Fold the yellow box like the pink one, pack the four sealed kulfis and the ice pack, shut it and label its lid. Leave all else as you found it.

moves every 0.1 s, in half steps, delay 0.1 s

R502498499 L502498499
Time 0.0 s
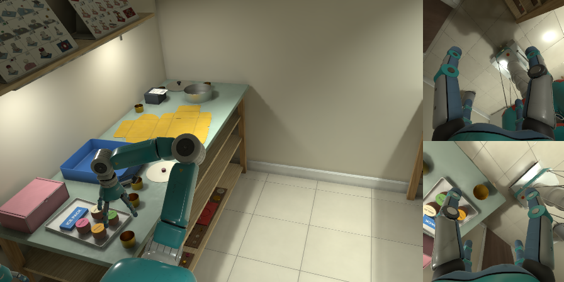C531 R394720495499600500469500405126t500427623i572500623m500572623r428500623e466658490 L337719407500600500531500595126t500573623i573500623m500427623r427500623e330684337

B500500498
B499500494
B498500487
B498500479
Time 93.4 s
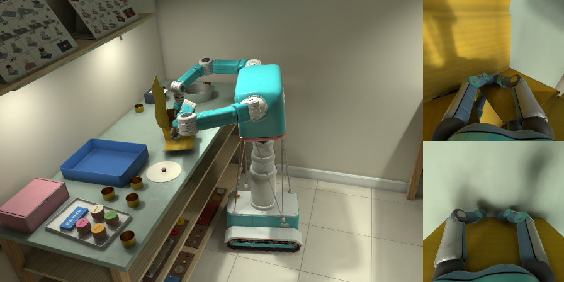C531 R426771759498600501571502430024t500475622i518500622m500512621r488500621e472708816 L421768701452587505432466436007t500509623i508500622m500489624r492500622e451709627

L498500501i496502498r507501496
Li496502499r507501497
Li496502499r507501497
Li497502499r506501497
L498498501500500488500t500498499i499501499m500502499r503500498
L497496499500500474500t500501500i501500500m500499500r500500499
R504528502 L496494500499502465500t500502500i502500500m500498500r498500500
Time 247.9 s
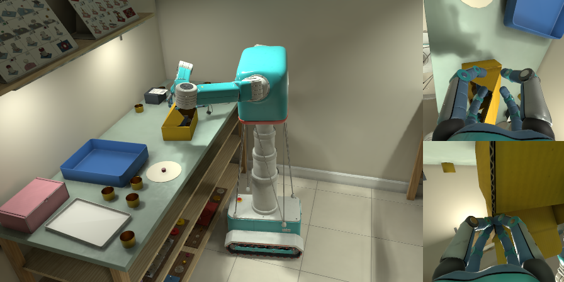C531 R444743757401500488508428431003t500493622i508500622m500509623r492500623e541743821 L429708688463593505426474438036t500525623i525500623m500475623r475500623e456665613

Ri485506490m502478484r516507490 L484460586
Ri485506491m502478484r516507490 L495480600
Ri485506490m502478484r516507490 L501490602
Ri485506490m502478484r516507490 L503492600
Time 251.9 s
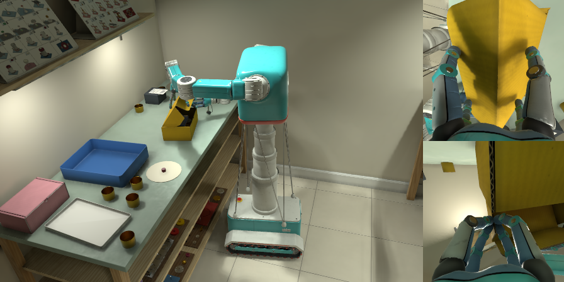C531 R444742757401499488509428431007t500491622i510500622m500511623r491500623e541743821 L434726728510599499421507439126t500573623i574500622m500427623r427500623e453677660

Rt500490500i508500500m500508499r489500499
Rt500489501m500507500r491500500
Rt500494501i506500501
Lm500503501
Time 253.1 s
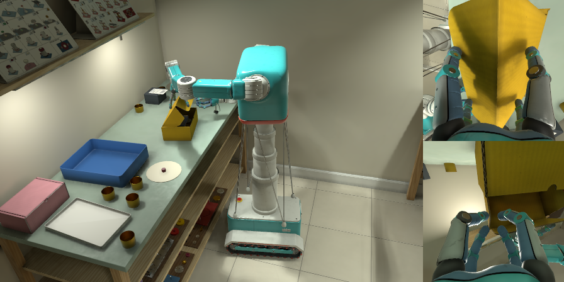C531 R457742756401500488509428431026t500480623i519500623m500520623r480500623e550743823 L434726728510600499421507439126t500573624i573500623m500428624r427500623e453677660

Li495500501
hold
hold
Lm500501501
hold
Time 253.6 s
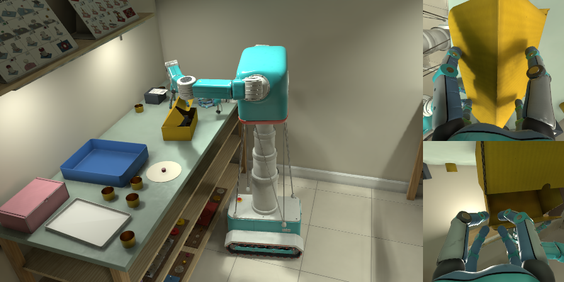C531 R459742756401499488509428431026t500480623i519500623m500520623r480500623e552743823 L434726728509600499421507439126t500573624i572500623m500428623r427500623e453677660

R499500498 Li495500502m500501501
hold
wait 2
R504496517 L496506500500500500500
R505494535 L492514503499498498500
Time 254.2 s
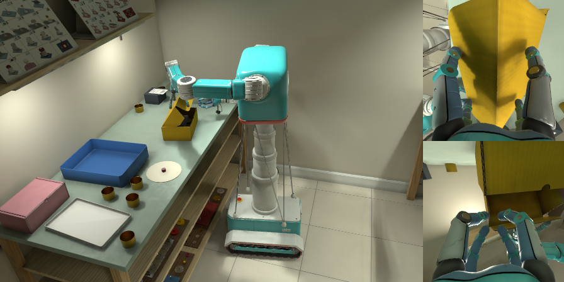C531 R459742756401499488509428431026t500480623i519500623m500520623r480500623e552743823 L434726728509600499421507439126t500573624i572500623m500428623r427500623e453677660

R508494550 L492520503500498496500m500501500
R506492558 L496522500i496500502
R501488561e517454549 L498524501501500502500
R492484562 L501526502502500506500
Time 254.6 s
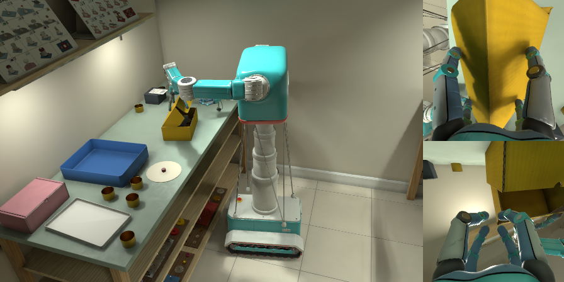C531 R460741765401499488509428431026t500480623i519500623m500520623r480500623e557737830 L433730728512599499422509438126t500573624i572500623m500427623r427500623e454679661

R479480561 L503528501502500511500
R471478554 L504530500502500515500
R468478547 L509528499503500519500t500499500
R471482540 L511524498502500522500
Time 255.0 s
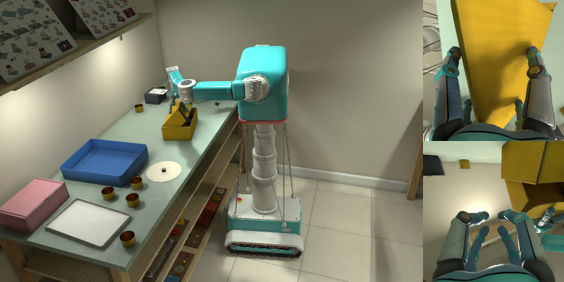C531 R457738778401499488509428431026t500480623i519500623m500520623r480500623e557727839 L433736728505600500421504438126t500574623i573500623m500427623r427500623e453682659

R477486531 L511522498502500522500
R485488521 L512522500502500522500
R492492510 L512522500503500524500
L511522498503500524500m500501501r501500501
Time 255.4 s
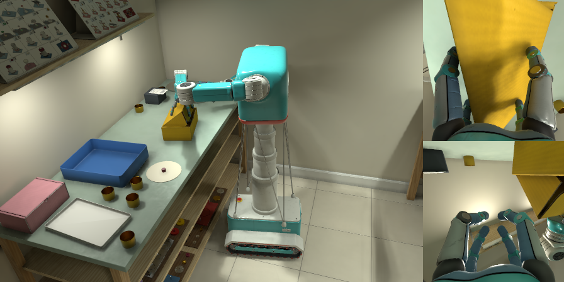C531 R452735785401499488509428431026t500480623i519500623m500520623r480500623e556723842 L435740728489599501422492438126t500573623i573500623m500427623r427500623e452683656

L511520498502500522500
L509518499503500519500
L507512500503500512500t500498501r502500501
hold
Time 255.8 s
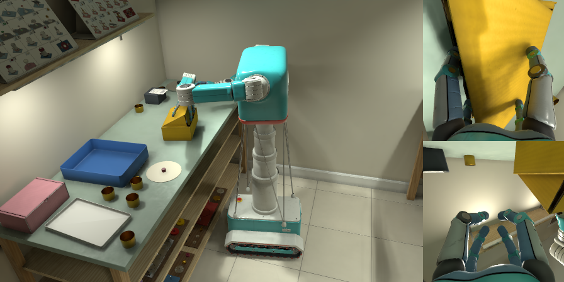C531 R451735786401499488509428431026t500480623i519500623m500520623r480500623e555722842 L436745728473596504424481438126t500573623i572500623m500427623r426500623e452684654

hold
L513498499498500494500i496500501
L526496495498500489500
L530500495500500488500t500497501i497500501r503500501
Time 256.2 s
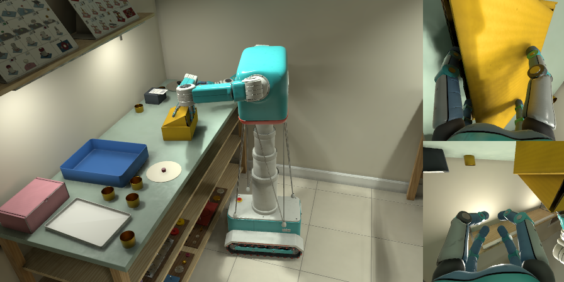C531 R451735786401499488509428431026t500480623i519500623m500520623r480500623e555722842 L437745728472596504424480438126t500574623i572500623m500427623r426500623e452684654

L530508495500500488500t500495501i501500500
L526518495i502500499m500500499r505500501
L518526498i503500499r506500501
L513528499t500495502r506500502
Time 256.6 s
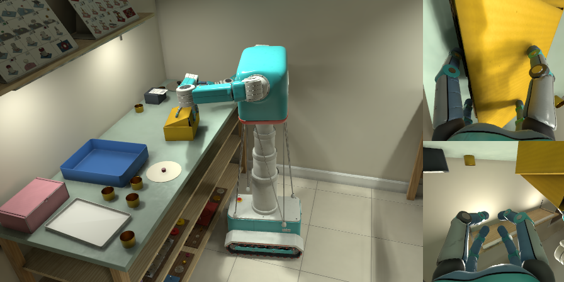C531 R451735786401499488509428431026t500480623i519500623m500520623r480500623e555722842 L442746727478597503423485438126t500574622i571500624m500428624r425500622e452685653

L511526498t500494502m500499500
L507520500t500495502r505500502
L504516500t500495502r505500502
L504512500
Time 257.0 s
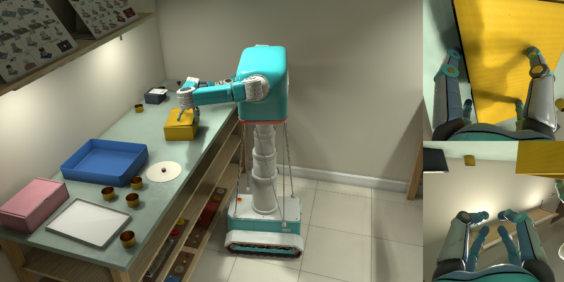C531 R451735786401499488509428431026t500480623i519500623m500520623r480500623e555722842 L443751727478598503423485438126t500573623i573500623m500427623r427500623e453688653

L504508500t500496502r504500502
hold
hold
hold
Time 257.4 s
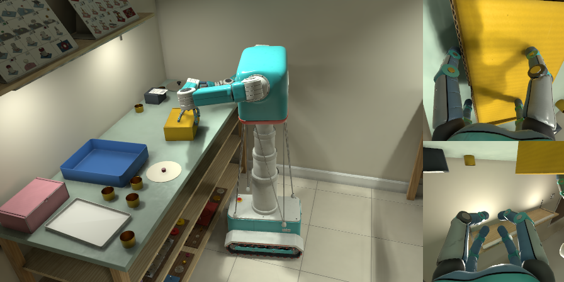C531 R451735786401499488509428431026t500480623i519500623m500520623r480500623e555722842 L443752727478597503423485438126t500572623i573500623m500427623r428500623e453689654

R484500515512496492500t500492500i509500500m500509500r491500500 L504486500
R467502530524492482500t500491500 L504468500r503500501
R458500539529492479500 L500450500t500500501r500500501
R460500538530492481500i504500500 L500438496t500503499r497500499
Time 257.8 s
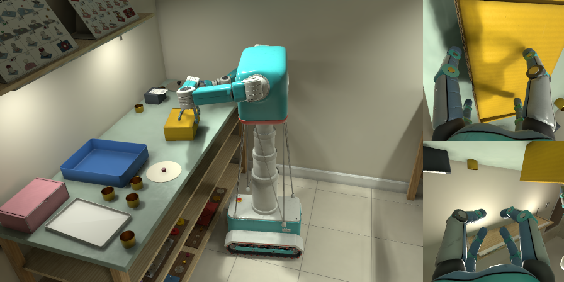C531 R446735790402509485506436424040t500473623i526500623m500526623r473500623e552716846 L443748727479598503423485438126t500569625i573500623m500427623r431500624e452687653

R460500538530492481500 L501438483501500497500
R458502539531492478500 L499444469500502496500t500502499
R457500537531492478500 L495460451498500494500
R458500539529492479500 L494476439498500494500
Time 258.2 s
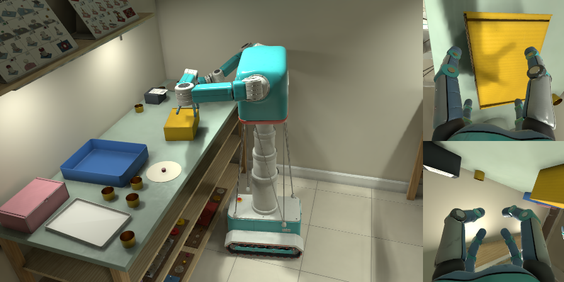C531 R437736798405527483502454411044t500471623i529500623m500528623r471500623e542700851 L443736723481598503422487438126t500572624i573500623m500427623r428500624e451681649

R460500538529492479500 L496488434498500494500
R460500538529492479500 L496492434498500494500
R458502539530492481500 L496494434498500494500
R458502539532492480500 L496494434498500494500
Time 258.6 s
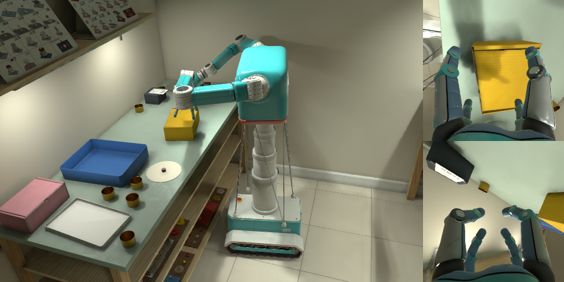C531 R428737807412545485502474404044t500471623i529500623m500528623r471500623e533686851 L441734709485599502422490438126t500573624i573500623m500427623r428500623e450679636

R459502536531492478500 L496494434500500493500
R459502536529492479500e441436474 L495494432500500493500e508500461
R459504536529492479500 L495494432498500494500e513488439
R458506539529492479500 L496494431498500494500
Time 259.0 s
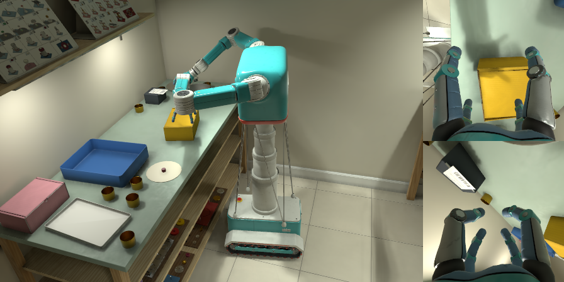C531 R419739815421560492506495400044t500471623i529500623m500528623r471500623e521673848 L440734694490600501422493438126t500573624i573500623m500427623r428500623e452679623

R459506536529492479500 L497492433500500493500
R459508536531492478500 L496492434500500493500
R458508539532492480500e432464442 L495494432498500494500
R458508539532492480500e441488448 L496494434498500494500
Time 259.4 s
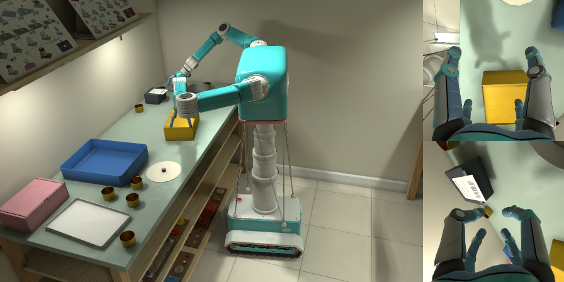C531 R410741823431573502513516402044t500471623i529500623m500528623r471500623e507661838 L438733680495600502421497438126t500573624i573500623m500427623r428500623e456676609

R460508538532492480500e454514461 L497492440498500494500
R459508536529492479500e456530464 L497492447500500496500
R462512534528492480500e460534464 L497496459498500497500
R468508528524492485500e464530466 L498496471
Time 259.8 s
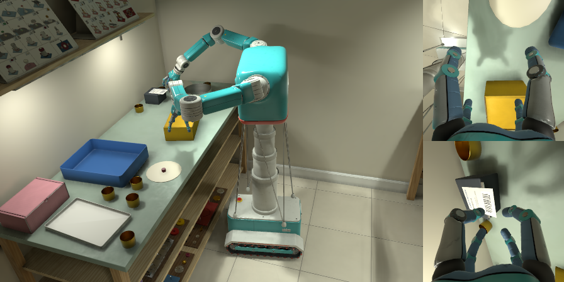C531 R401743832443580516523534409044t500471623i529500623m500528623r471500623e496663829 L437732668499600501421500438126t500573624i573500623m500427623r428500623e461675599

R482504516513496491500 L500498486499500498500
R497498507505498497500 L502496496
hold
hold
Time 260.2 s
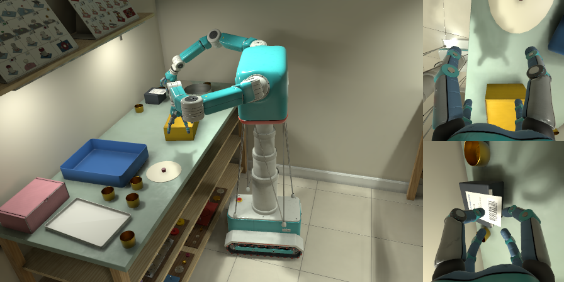C531 R398744835447582521528540413044t500471623i529500623m500528623r471500623e491667824 L437732665500600500421500438126t500573624i573500623m500427623r428500623e463674596

L502498499
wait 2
L502500499
R502496499
hold
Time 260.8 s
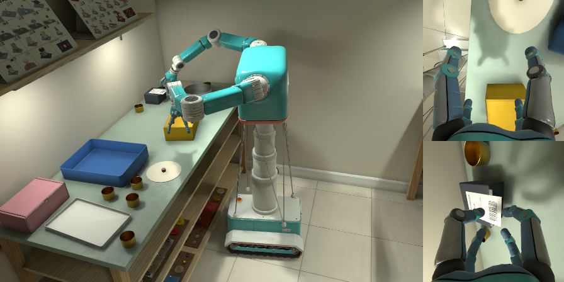C531 R398744835447582521528540413044t500471623i529500623m500528623r471500623e491667824 L437732665500600500421500438126t500573624i573500623m500427623r428500623e463674596

L503496501
hold
R497508499
R486530500500496500500
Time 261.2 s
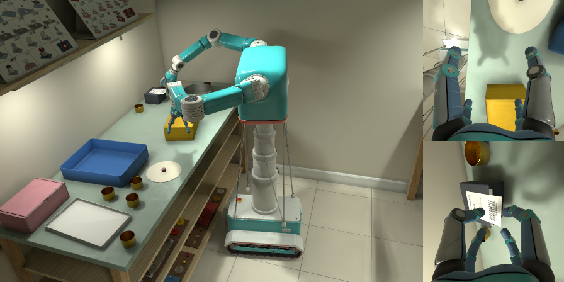C531 R398744835447582521527540413044t500471623i529500623m500528623r471500623e491667824 L437732665500600500421500438126t500573624i573500623m500427623r428500623e463674596

R479542501
R482540505
R486526504
hold
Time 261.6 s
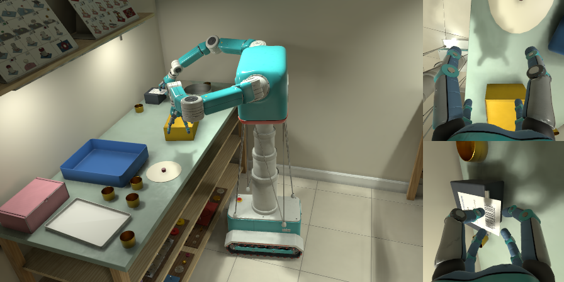C531 R394753835447582520529540413044t500471623i529500623m500528623r471500623e488676821 L437732665500600500421500438126t500573624i573500623m500427623r428500623e463674596

hold
hold
hold
R501496502501498502500t500504500i496500500m500496500r504500500
Rt500505500i495500500m500495500
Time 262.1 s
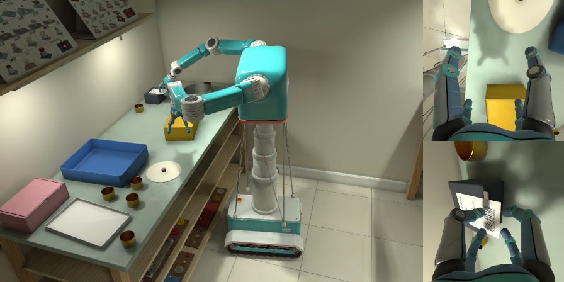C531 R393754836447582520529540413044t500471623i529500623m500528623r471500623e487678820 L437732665500600500421500438126t500573624i573500623m500427623r428500623e463674596

R501496502t500505500i495500500m500495500r505500500
Rt500505500i495500500m500495500r505500500
R502494499t500505500i495500500m500495500r505500500
Rt500505500i495500500m500495500r505500500
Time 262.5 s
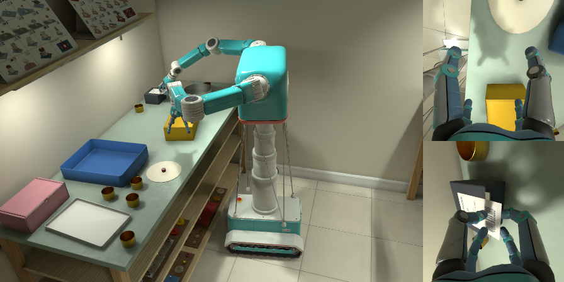C531 R393754836446582520530541414031t500478623i523500623m500522623r477500623e487678820 L437732665500600500421500438126t500573624i573500623m500427623r428500623e463674596

Rt500505500i495500500m500495500r505500500
R502494499t500505500i495500500m500495500r505500500
Rt500505500i495500500m500494500r505500500
R502494499t500505500i494500500m500494500r505500500
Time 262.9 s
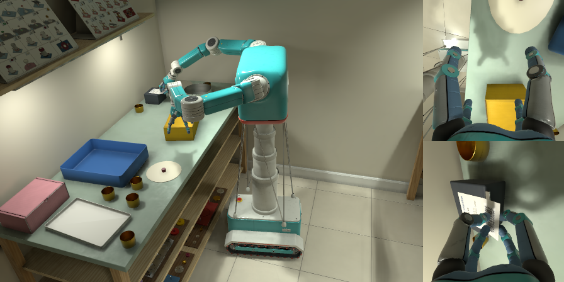C531 R393753836446582520530541414019t500484623i517500623m500517623r483500623e487678820 L437732665500600500421500438126t500573624i573500623m500427623r428500623e463674596

R503494501t500505500i494500500m500494500r505500500
Rt500505500i494500500m500494500r505500500
Rt500505500i494500500m500494500r506500500
R502496499t500501499i497500498m500497498r503500498
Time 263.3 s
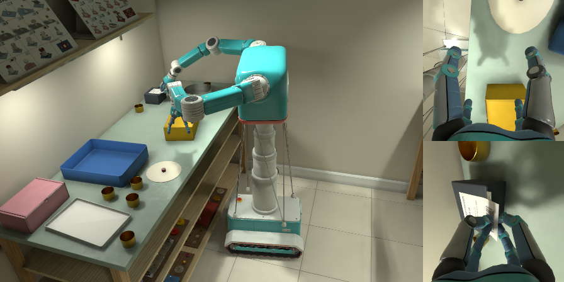C531 R393752836446582520530541414009t500489624i512500624m500512624r487500624e488677821 L437732665500600500421500438126t500573624i573500623m500427623r428500623e463674596

Rt500505497i491500495m500491495r508500495
Rt500509494i486500491m500485490r514500491
Rt500511493i484500490m500483489r517500490
hold
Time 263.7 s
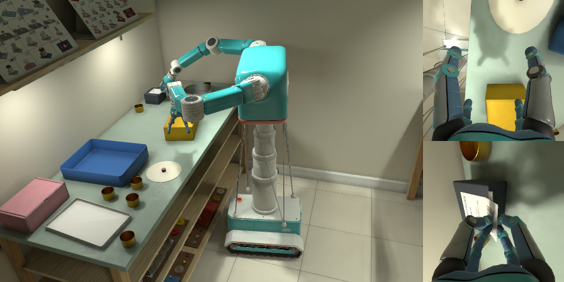C531 R393752836445581520529541414004t500491623i508500622m500508622r489500623e488677821 L437732665500600500421500438126t500573624i573500623m500427623r428500623e463674596

R506498498m500486491
R506476498
R506448498
R508416497t500507497i488500493m500485491e512442511
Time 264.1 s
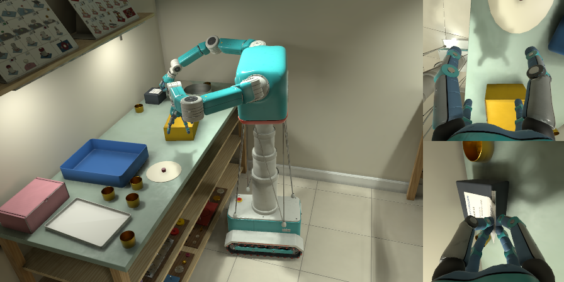C531 R393749836446582520530541414000t500494621i506500621m500507622r493500621e488676821 L437732665500600500421500438126t500573624i573500623m500427623r428500623e463674596

R505394497t500503499i493500496m500491495r507500496
R509392487
R512400474500498500500i492500495
R522424448500496500500
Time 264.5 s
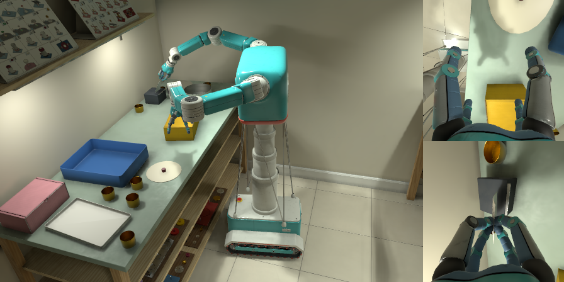C531 R394728834446582520530541414000t500493621i507500621m500507622r493500621e491663824 L437732665500600500421500438126t500573624i573500623m500427623r428500623e463675596

R530450421499494498500e518438495
R535474406499494498500
R536488401500494500500
R537498398500494500500
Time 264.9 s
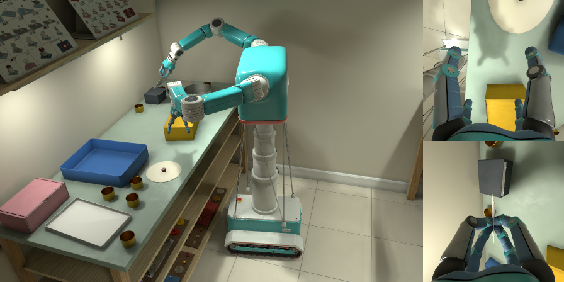C531 R400719817445582518533541415000t500493621i507500621m500507622r493500621e495650823 L437732665500600500421500438126t500573624i573500623m500427623r428500623e463674596

R535496399500494500500e494468473
R535496399500494500500
R535496399500492500500
R535498399500492500500
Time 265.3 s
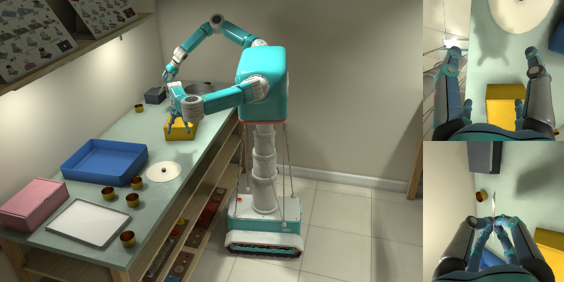C531 R407719795444581515537541417000t500493621i507500621m500507622r493500621e494643818 L437732665500600500421500438126t500573624i573500623m500427623r428500623e463675596

R535498399500494500500
R535498399500494500500e481480452
R535502399500492500500
R536504401500492500500i492501495m501491495r508501496
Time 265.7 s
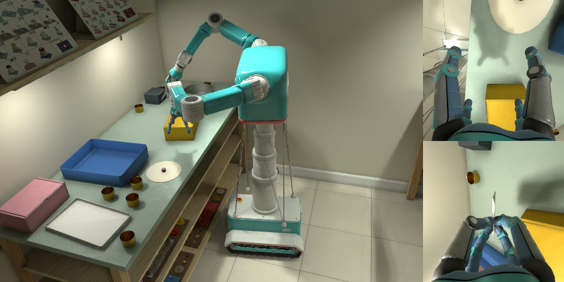C531 R414719773443581513541541419000t500493621i507500621m500507622r493500621e491639810 L437732665500600500421500438126t500573624i573500623m500427623r428500623e463674596

R536506401499494498500i492501495m501491495r508501496
R535506399500494500500i492501495r508501495
R535508399500494500500i492502495m501491494r508501495
R535508402500494500500t500503498i492502495m501491494r508501495e479500430
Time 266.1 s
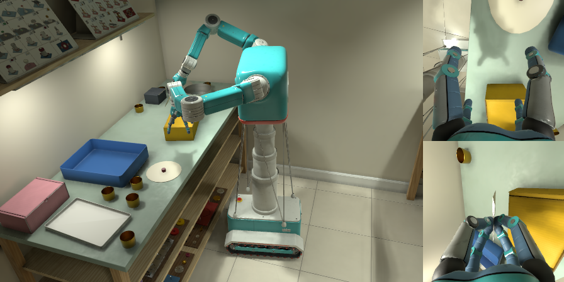C531 R421721751443581510545541421000t500493621i507500621m500507622r493500621e486638799 L437732665500600500421500438126t500573624i573500623m500427623r428500623e463674596

R532508406500494500500i492502495m501491494r508501495e484500430
R527506423500494500500i492502495m501491495r508501495e488504444
R519504445500496500500i492502496m501491496r508501496
R511500472500498500500i492502496m501491495r508502496
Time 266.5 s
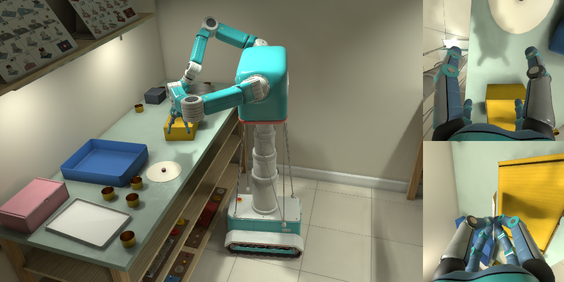C531 R427724733443582507548541423001t500493621i507500621m500507621r493500621e482639785 L437732665500600500421500438126t500573624i573500623m500427623r428500623e463675596

Ri492502496m501491495r508502496
Ri492502495m501491494r508502495
Ri492502495m501490494r508502495
R503500501t500503499i492502495m501491495r508502495
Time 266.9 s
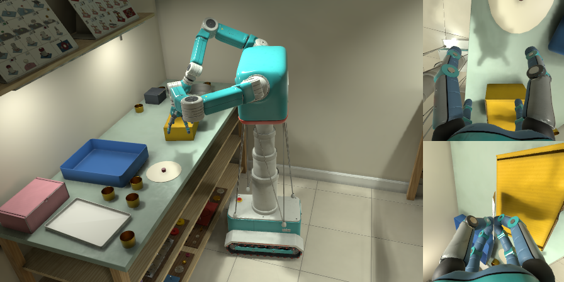C531 R427724731443582507549541423001t500493621i507500621m500507622r493500621e482639782 L437732665500600500421500438126t500573624i573500623m500427623r428500623e463674596

R508508497500498500500i492502496m501491495r508502495
R513516494499496498500i492502496m501491495r508502496
R514520496i492502495m501490494r508502495
R515522498i491502495m501490494r508502495
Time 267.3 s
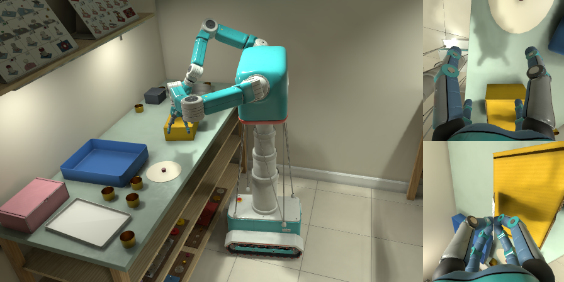C531 R429726730443582506551540424001t500493622i507500622m500507622r493500621e481640782 L437732665500600500421500438126t500573624i573500623m500427623r428500623e463674596

R522526498i491502495m501490494r508502495
R529528498i492502495m501490494r508502495
R532532498m500492495r509502495
R532538498r509502495
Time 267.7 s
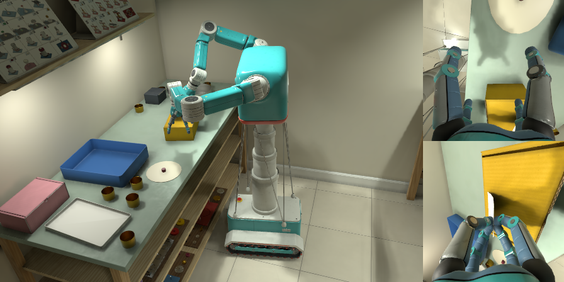C531 R434733729443582506551540424001t500493622i507500621m500507622r493500621e480643781 L437732665500600500421500438126t500573624i573500623m500427623r428500623e463675596

R527542497i492500496r509502495
R522542498r509502495e490524485
R516538499r509502495
R513532499r509502495
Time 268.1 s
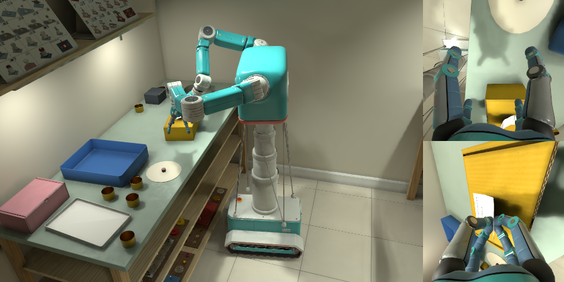C531 R439742729443582506551540424001t500493622i507500622m500507621r493500621e478648779 L437732665500600500421500438126t500573624i573500623m500427623r428500623e463675596

R507522500r509502495
R504514500r509502494
R502506499r509502494
Rt500504498i491500495m500491495r510502494
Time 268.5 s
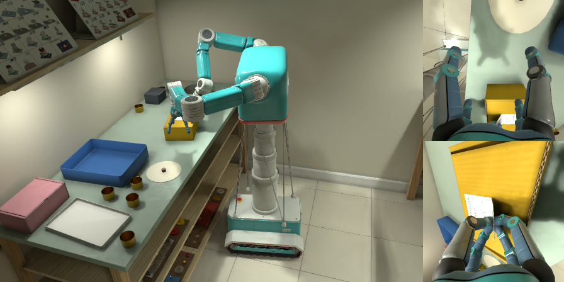C531 R440747729443582506551540424001t500493622i507500622m500507621r493500621e476652778 L437732665500600500421500438126t500573624i573500623m500427623r428500623e463675596

Rt500505497i490500494m500489494r509500495
Rt500506497i488500493m500487493r510500494
Rt500505497i491500494m500490494r508500495
Rt500501499i497500498m500497498r503500498
R501498502t500499500i501500500m500501500r499500500
Rt500498500i502500500m500503500r498500500
Rt500496500i503500500m500504500r497500500
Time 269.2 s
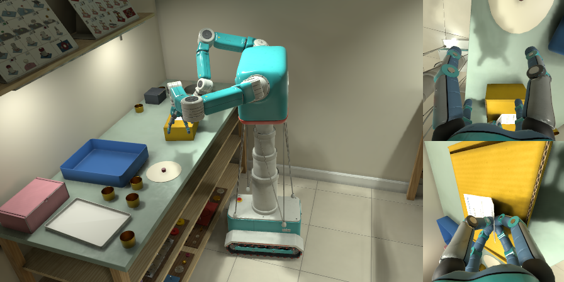C531 R440747729443582506551540424002t500492621i508500622m500508622r492500621e476653778 L437732665500600500421500438126t500573624i573500623m500427623r428500623e463675596

R500496500t500495500i504500500m500505500r496500500
Rt500493501i508500501m500508501r495500501
Rm500510502r494500502
Rt500496501i505500501m500511503r495500502
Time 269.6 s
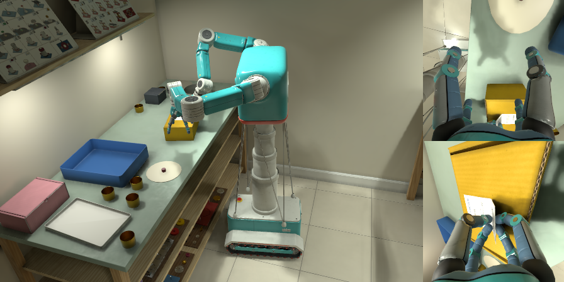C531 R440747729443582506551540424011t500487622i513500622m500511621r488500621e476652778 L437732665500600500421500438126t500573624i573500623m500427623r428500623e463675596

Rt500498501m500510503
R505496497m500509503r498500501
R518490495500500493500
R532484494499500487500
